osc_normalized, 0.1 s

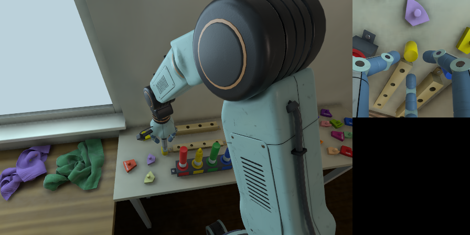R 414 31 76, -1 0 -100, 94 -33 -1, 41, tips 0 -28 147, 25 14 147, -25 14 146. Base. Camera 44 173 661, 59 -32 -74, -47 -88 0

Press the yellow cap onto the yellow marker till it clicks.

[0.000, 0.000, 0.000, 0.000, 0.000, 0.000, 0.43, 0.000, 0.000, 0.000, 0.000, 0.000, 0.000, 0.000, 0.000, 0.000, 0.000, 0.000, 0.000]
